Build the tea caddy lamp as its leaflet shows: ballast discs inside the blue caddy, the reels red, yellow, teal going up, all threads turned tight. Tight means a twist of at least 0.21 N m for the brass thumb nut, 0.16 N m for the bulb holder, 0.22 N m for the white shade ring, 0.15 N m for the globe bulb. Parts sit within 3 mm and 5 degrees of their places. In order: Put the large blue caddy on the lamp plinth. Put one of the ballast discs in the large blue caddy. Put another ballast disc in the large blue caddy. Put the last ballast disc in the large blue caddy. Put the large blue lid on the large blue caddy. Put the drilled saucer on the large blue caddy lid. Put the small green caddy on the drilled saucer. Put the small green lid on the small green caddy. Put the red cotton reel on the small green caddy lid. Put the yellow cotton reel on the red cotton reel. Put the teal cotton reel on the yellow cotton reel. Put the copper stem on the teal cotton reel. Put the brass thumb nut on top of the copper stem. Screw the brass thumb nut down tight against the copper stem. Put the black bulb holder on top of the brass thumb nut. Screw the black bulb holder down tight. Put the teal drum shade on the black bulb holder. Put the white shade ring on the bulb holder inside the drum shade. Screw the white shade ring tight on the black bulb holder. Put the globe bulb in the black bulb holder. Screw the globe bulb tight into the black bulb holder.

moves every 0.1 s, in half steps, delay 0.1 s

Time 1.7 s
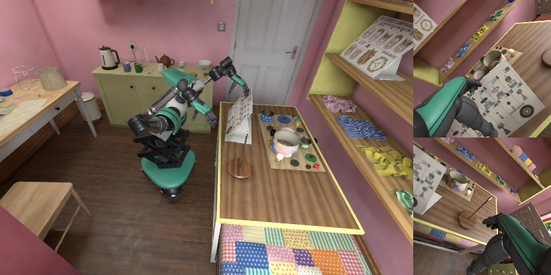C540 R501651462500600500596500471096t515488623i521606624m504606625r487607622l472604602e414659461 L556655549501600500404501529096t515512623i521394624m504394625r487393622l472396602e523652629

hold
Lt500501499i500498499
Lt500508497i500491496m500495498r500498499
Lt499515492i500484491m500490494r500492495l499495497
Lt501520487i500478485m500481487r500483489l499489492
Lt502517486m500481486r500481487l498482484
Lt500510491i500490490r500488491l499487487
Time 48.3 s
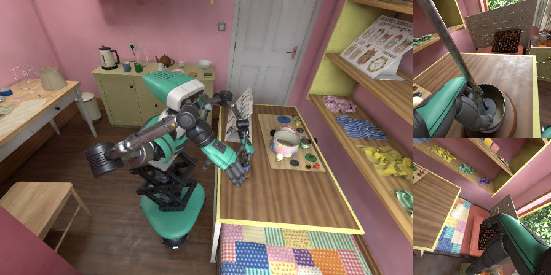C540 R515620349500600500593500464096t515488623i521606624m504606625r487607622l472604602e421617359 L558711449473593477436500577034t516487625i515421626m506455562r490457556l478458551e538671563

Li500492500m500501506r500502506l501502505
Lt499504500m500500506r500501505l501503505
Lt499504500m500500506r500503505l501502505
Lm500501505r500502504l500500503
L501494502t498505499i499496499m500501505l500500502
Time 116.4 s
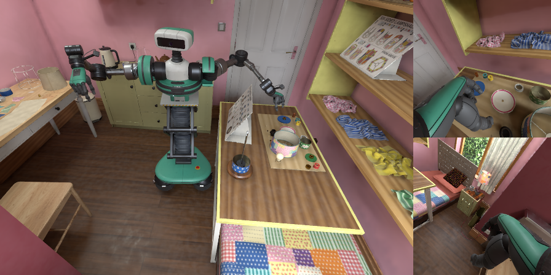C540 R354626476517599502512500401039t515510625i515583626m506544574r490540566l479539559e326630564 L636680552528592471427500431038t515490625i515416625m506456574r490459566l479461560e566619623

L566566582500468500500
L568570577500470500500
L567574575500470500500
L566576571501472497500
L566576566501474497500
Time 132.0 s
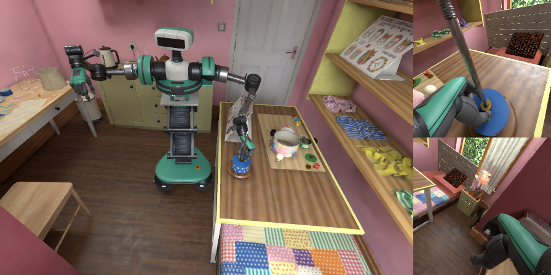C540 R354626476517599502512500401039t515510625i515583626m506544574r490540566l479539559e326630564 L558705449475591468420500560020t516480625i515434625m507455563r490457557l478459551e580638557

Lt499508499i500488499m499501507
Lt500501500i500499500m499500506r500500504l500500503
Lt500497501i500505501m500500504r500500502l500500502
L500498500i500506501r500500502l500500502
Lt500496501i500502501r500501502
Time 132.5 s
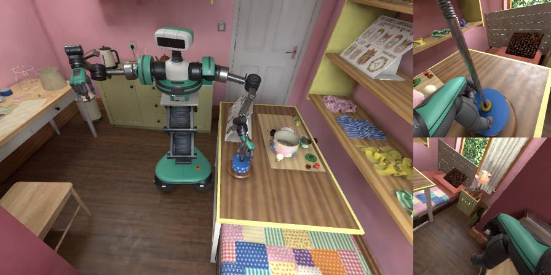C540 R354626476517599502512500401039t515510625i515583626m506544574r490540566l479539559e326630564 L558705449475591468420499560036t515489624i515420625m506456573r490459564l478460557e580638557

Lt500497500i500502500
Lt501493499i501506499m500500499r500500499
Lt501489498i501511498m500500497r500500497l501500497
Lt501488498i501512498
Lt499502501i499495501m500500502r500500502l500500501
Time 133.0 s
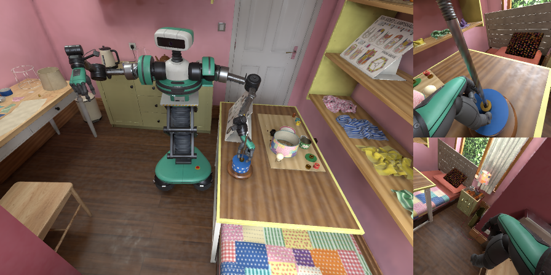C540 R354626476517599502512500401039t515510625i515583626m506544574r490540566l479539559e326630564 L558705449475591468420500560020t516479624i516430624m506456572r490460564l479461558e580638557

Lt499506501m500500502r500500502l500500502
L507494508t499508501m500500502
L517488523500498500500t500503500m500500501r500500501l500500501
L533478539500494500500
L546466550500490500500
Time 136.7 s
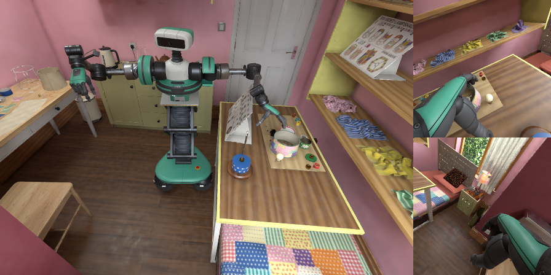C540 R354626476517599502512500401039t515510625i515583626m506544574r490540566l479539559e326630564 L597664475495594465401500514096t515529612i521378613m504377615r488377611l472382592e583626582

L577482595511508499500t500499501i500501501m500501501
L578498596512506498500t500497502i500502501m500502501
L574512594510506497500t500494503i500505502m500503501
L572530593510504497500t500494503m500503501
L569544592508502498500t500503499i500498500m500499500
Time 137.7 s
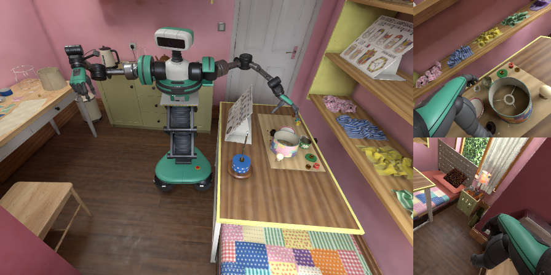C540 R354626476517599502512500401039t515510625i515583626m506544574r490540566l479539559e326630564 L632675521496598481402500520096t515528614i521378614m504378615r488377611l472382591e573621613

L565584560508482498500
L565588556508480498500
L566590550508476498500
L564594545509474500500
L560592538509472500500
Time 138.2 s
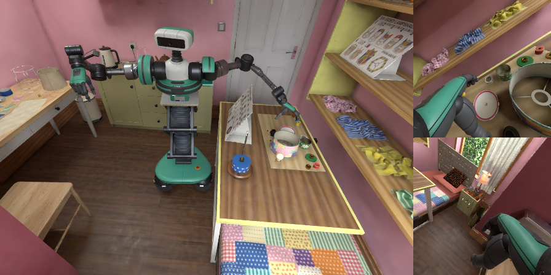C540 R354626476517599502512500401039t515510625i515583626m506544574r490540566l479539559e326630564 L649697536499599488400500505096t514528614i521378614m504378615r488377611l472382591e575623610

L550584529506476499500
L537568518505480497500
L524552510504486498500
L513534502
L505516502
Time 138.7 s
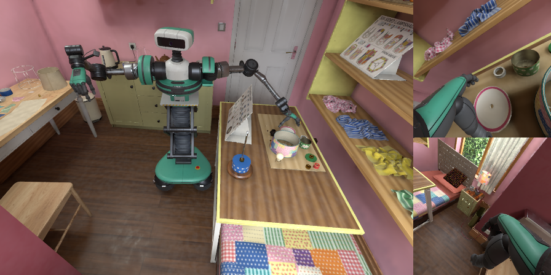C540 R354626476517599502512500401039t515510625i515583626m506544574r490540566l479539559e326630564 L660716543501600493401500486096t514528614i521378614m504378615r488377611l472382591e580627596

hold
hold
hold
L498518496
L497538495
L498546496
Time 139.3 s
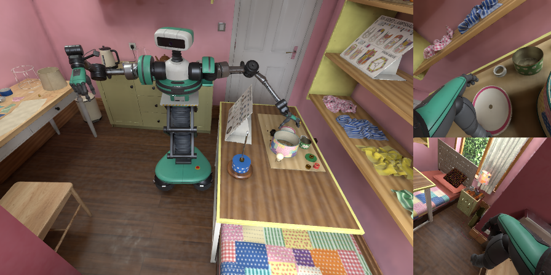C540 R354626476517599502512500401039t515510625i515583626m506544574r490540566l479539559e326630564 L661719543501600493401500485096t514528614i521378614m504378615r488377611l472382591e581628594

L499538498
L500522500
hold
hold
hold
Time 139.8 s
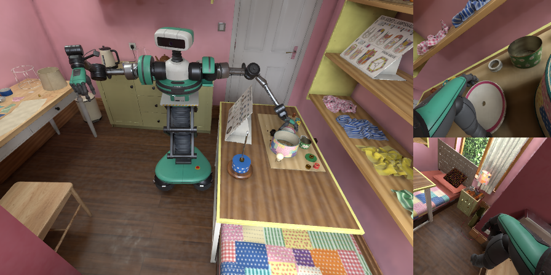C540 R354626476517599502512500401039t515510625i515583626m506544574r490540566l479539559e326630564 L660727543501600493401500485096t514528614i521378614m504378615r488377611l472382591e582630588

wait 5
L501500502t501495503i500507504m500505504r500505504l500506505
Lt501489507i500512508m500511508r500510508l500511509
Lt501489507i500512508m500512508r500511508l500506505
Li500505503m500506503r500505503l500504503
Lt500500501m500502500r500507503l500502501
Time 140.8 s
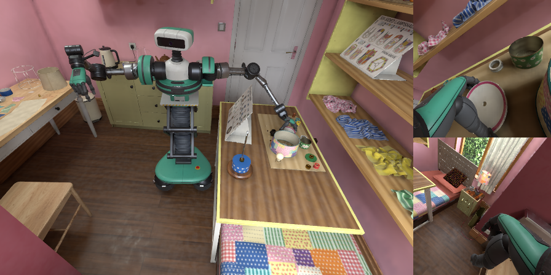C540 R354626476517599502512500401039t515510625i515583626m506544574r490540566l479539559e326630564 L661727543502600493401501485096t515520619i521387621m504385622r488387618l472393600e582630589

Lt500503497i500504501m500501499
Lt500499498i500506502m500502500
Lt500497499
Lt500494502i500506503m500505502r500502501l499499499
Lt500496502r500502501
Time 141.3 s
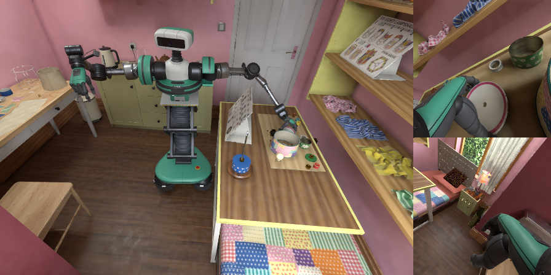C540 R354626476517599502512500401039t515510625i515583626m506544574r490540566l479539559e326630564 L661727543502600493401501485096t515520618i521390621m504386621r488392621l473398603e582630589

Lt500496502i500507503m500506503r500502501
Lt500496501i500509503m500506502r500503500l499498499
Lt500495502i499510504m500506502r500503500l499499499
L498498501
L497478499e497498520
L498452496i500510503m500502501r500502501e494496535
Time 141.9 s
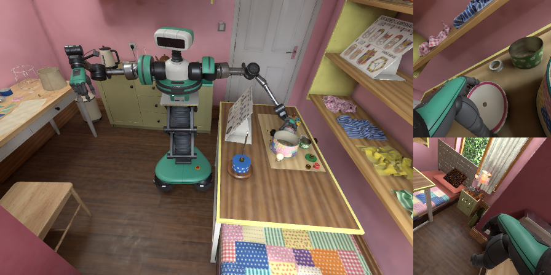C540 R354626476517599502512500401039t515510625i515583626m506544574r490540566l479539559e326630564 L660727543502600494401501486096t515519619i521389622m504390623r488396621l472401605e582629589

L497422490499498503500
L492400482498498501500
L485392465498496501500
L479390450498496501500
L470394437498496501500
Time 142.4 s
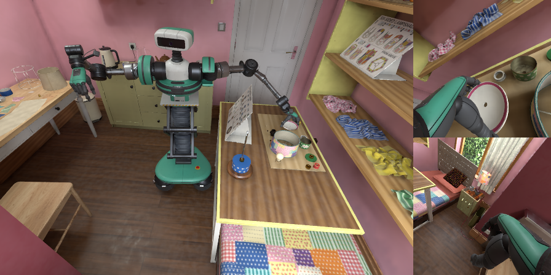C540 R354626476517599502512500401039t515510625i515583626m506544574r490540566l479539559e326630564 L659708540502600493401500484096t516519619i521390622m504391624r488397622l473402605e580627598

L462400432
L452406429497498499500e502502492
L443412426497500499500e504506486
L431420428497504499500
L422426429498508501500
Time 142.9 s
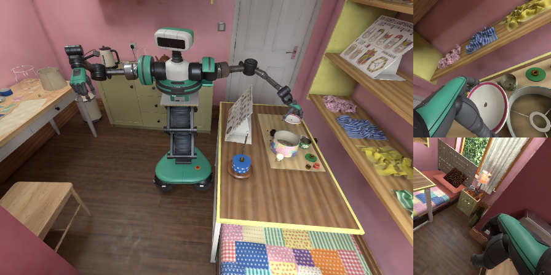C540 R354626476517599502512500401039t515510625i515583626m506544574r490540566l479539559e326630564 L649683523502600491402501481096t516519619i521390622m504391624r488397622l473402605e580626597

L412436432498510501500
L406442433498512501500t499494502m501500500r500501500
L401450436498514501500
L399454437498518501500
L397458438498520501500
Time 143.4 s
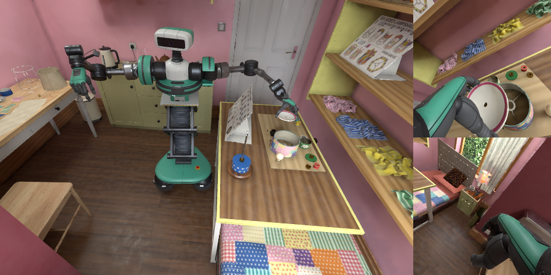C540 R354626476517599502512500401039t515510625i515583626m506544574r490540566l479539559e326630564 L628667506502599489401501490096t515519619i522390622m504391624r488397622l473401605e581625593

L393462438496520502500
L393466438497522504500i499510504m500501500
L393468438499526503500
L394468435498528501500
L395470434498530501500
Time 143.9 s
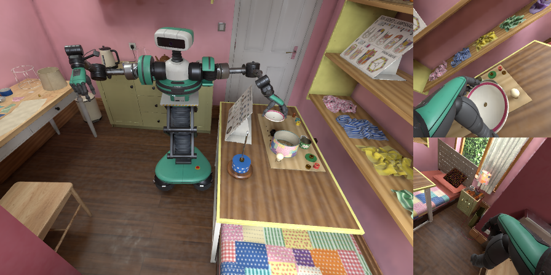C540 R354626476517599502512500401039t515510625i515583626m506544574r490540566l479539559e326630564 L602658491499599487400500508096t515519620i521389622m504391624r488397622l472401605e583626584

L396472432496534502500
L399474432496538502500t499496501i499508503r501502500
L411476437496536502500
L426482445499532503500
L445490455499526503500i499507502
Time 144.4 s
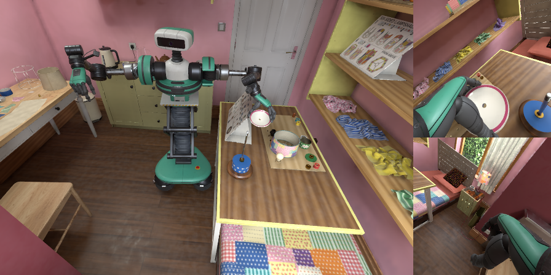C540 R354626476517599502512500401039t515510625i515583626m506544574r490540566l479539559e326630564 L576651474495599486407500537096t515519620i521391623m504390623r488398622l472401605e583627569

L461498467498520501500m500502500
L480500484i499506502
L493500495498504501500t500494502i500501501m500507503r499501500l500499500
Lt500495501m500508502
Lt500496501
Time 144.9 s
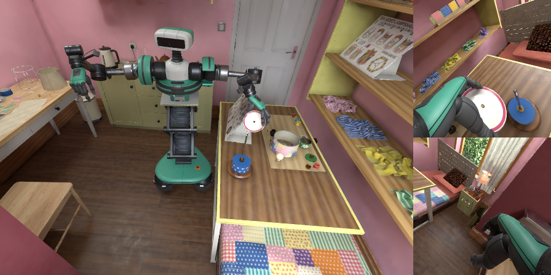C540 R354626476517599502512500401039t515510625i515583626m506544574r490540566l479539559e326630564 L567650467492599487413500550096t515517620i520400626m504388623r488399622l472401605e582627563

Lt499499500i500498500m500507502
Lt498501500i500497500m500506502
L501498502496500502500
L501496502492500502500t499500499i500498499
L501496502489500504500t500499500
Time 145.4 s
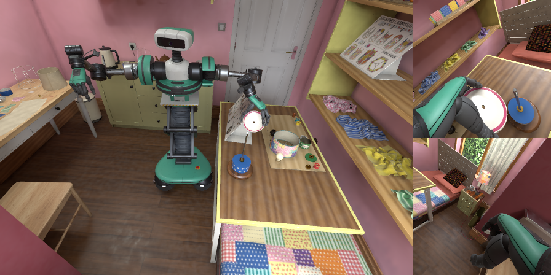C540 R354626476517599502512500401039t515510625i515583626m506544574r490540566l479539559e326630564 L568650467491599486413500550096t515519620i521398625m504390625r487399622l472400605e582627563

L499496503485502506500
L502498504482502508500
L500498504478502510500t500499500
L502496504476500511500
L503496505473502513500
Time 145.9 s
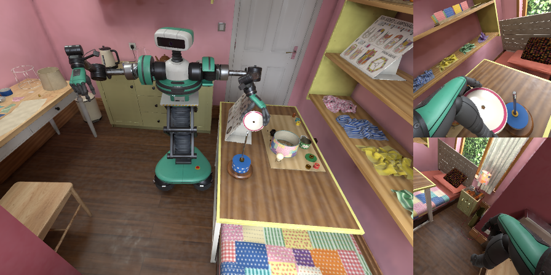C540 R354626476517599502512500401039t515510625i515583626m506544574r490540566l479539559e326630564 L568650467486595472414502551096t515520619i521396625m504391625r487399622l472400605e583627571

L503496505472502511500e503498555
L503498505470502512500
L502496504471502514500
L502500504473504513500
L502498504473504513500
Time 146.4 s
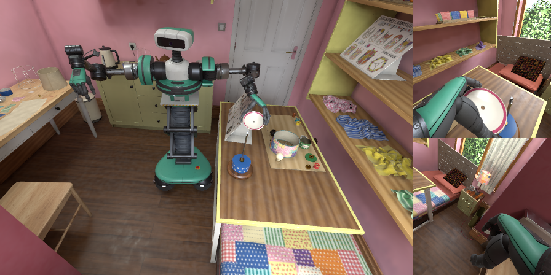C540 R354626476517599502512500401039t515510625i515583626m506544574r490540566l479539559e326630564 L568649467476584451414506551096t515520618i521396625m503391625r487399622l472400605e582626585

L502498504475502512500
L502498504476502511500
L501498502478502510500e494506531
L501498502482502508500
L501498502485502506500
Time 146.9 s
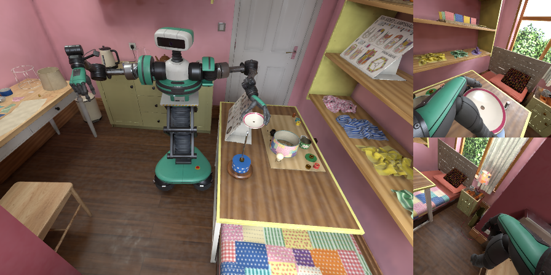C540 R354626476517599502512500401039t515510625i515583626m506544574r490540566l479539559e326630564 L568648467468569435415509552096t515521618i521396625m503391625r487399622l472400605e581626595

L501500502491502505500
L500498500495500503500
L500498500
hold
hold
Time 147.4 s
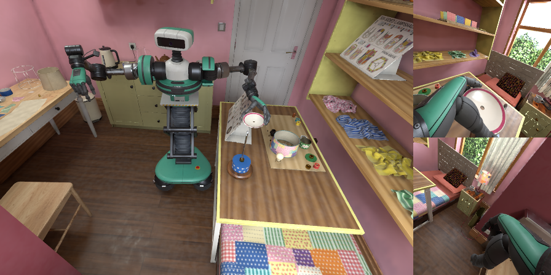C540 R354626476517599502512500401039t515510625i515583626m506544574r490540566l479539559e326630564 L568648467465563430415510552096t515521618i521396625m503391625r487399622l472400605e580626597

Lt501494502i500502501
Lt501491503i500503501r500501500
Lm501504500
Lt499494502i500502501m501507501
Lt499497501m501508501r500501500
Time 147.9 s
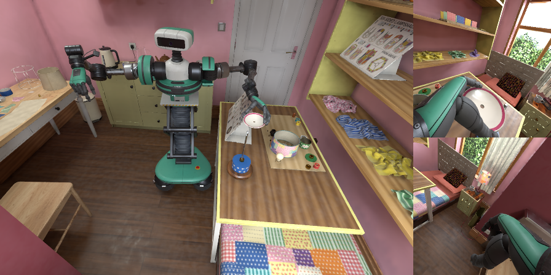C540 R354626476517599502512500401039t515510625i515583626m506544574r490540566l479539559e326630564 L568648467465563430415510552096t516516620i521399626m503388624r487400622l472400605e580626597

L500498500
hold
hold
L489492483
L475488463
